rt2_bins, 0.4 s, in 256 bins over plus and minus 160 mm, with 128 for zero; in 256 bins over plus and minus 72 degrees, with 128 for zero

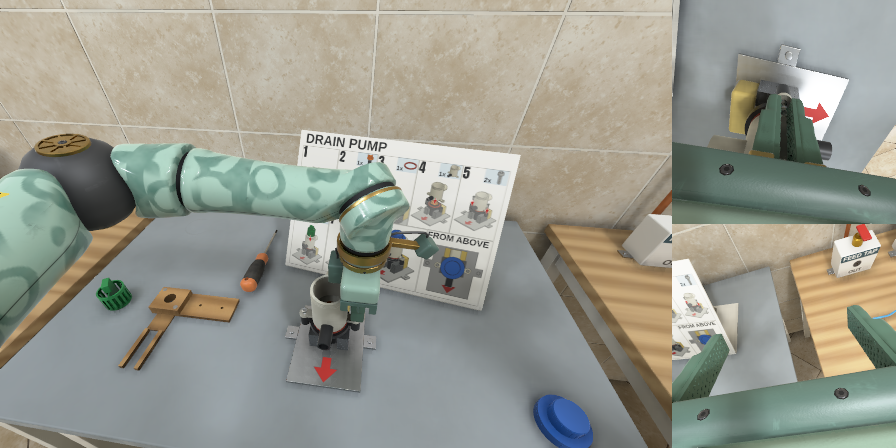R 433 -422 389, 77 -7 -64, -8 -100 3, 110. L 465 13 95, 0 1 -100, -100 0 0, 8. Base. Head 8 39. Camera 193 11 487, 77 10 -63, 13 -99 0

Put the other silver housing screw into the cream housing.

0 128 128 128 128 128 128 0 128 128 120 128 128 128 255 128 128 128 128 128
